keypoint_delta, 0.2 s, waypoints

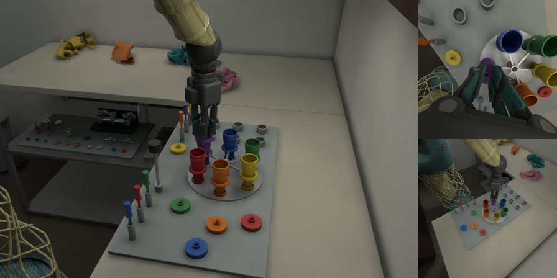R -14 496 850, -1 100 0, 60 0 -80, 18. Camera 627, 0 53 85, 100 0 0

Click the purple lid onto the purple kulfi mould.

R500501500495501507507501491
